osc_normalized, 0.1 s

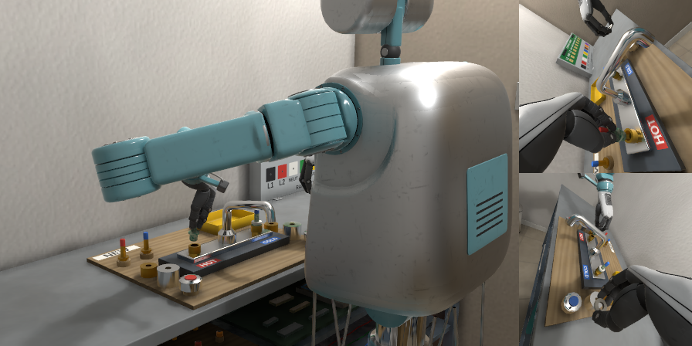R 347 -198 136, 0 0 -100, 70 72 0, 18, tips 15 30 124, 24 64 125, 6 63 125. L 442 143 118, 27 12 -95, -40 92 0, 1, tips 16 -39 124, 25 -54 125, 7 -57 125. Base. Camera -545 1053 546, 64 -73 -23, -75 -66 0

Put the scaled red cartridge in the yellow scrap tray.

[0.000, 0.000, 0.000, 0.000, 0.000, 0.000, 0.93, 0.000, 0.000, 0.000, 0.000, 0.000, 0.000, 0.000, 0.000, 0.000, 0.000, 0.000, 0.000, 0.000, 0.000, 0.000, 1.00, 0.000, 0.000, 0.000, 0.000, 0.000, 0.000, 0.000, 0.000, 0.000, 0.000, 0.000, 0.000]
